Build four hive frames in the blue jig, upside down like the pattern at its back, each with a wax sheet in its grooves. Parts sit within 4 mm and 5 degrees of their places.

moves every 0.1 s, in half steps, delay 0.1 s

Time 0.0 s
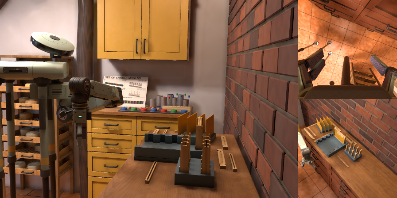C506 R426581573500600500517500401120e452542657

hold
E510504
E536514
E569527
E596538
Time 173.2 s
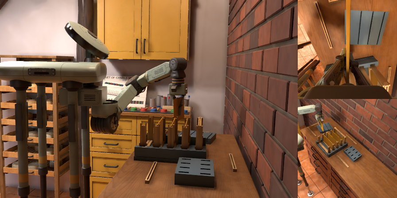C506 R535556644504600499593496464002e478528708

R446440408498488502500e529458453
R437454403500488502500e551482453
R433472402501490504500e548482449
R429484400499490504500e550482445
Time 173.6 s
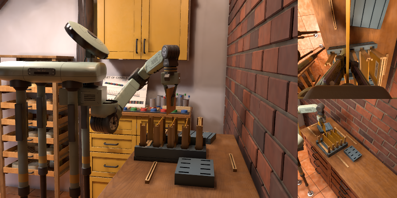C506 R523543624503600500596497472002e484518697

R427490403498490502500e559492442
R423498403498490502500e568500432
R426508407499490504500e565502426
R439518427499492504500e551504439
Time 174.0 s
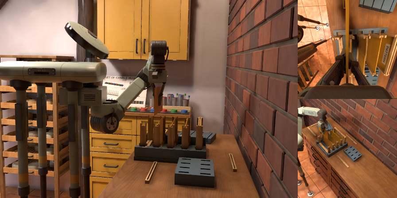C506 R506540602502600500598499479002e496516684

R452524445498494502500e539508453
R475528470e536522472
R492528489e536534486
R500518500e523526494
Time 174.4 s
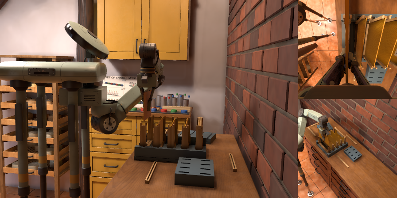C506 R496545590500600500599500483002e505517673

hold
hold
hold
R500488500504500499500
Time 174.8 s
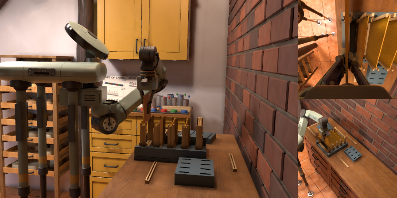C506 R496547590500600500599500483002e508521672

R500480500508500501500
R500490498
R500508500504500499500
hold
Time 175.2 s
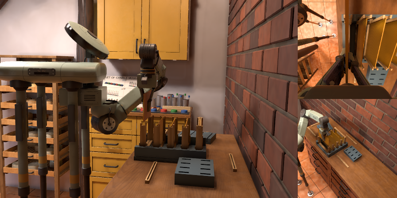C506 R496545590500600504599501483002e508518670

R500504500
hold
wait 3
R500502502
R500506502
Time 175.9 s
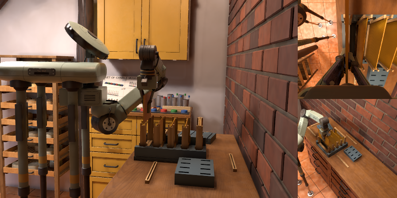C506 R496546590500600504599501483002e508518670

R500508500
R502508500
R500508500
R500508500
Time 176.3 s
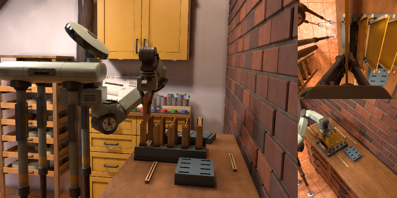C506 R496548590500600504599501483002e508519671

R500508500
hold
R500502500
hold
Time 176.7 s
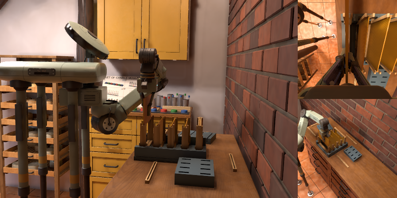C506 R496550590500600504599501483002e508520671

hold
R500520500
R500544500
R500558500
R500564500
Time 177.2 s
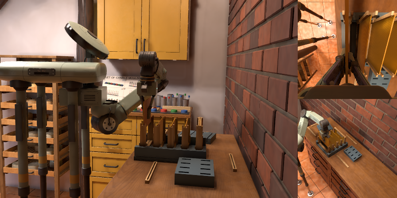C506 R496554590500600505599501483002e509522672

R500568500
R500566500
R500556500
R500544500
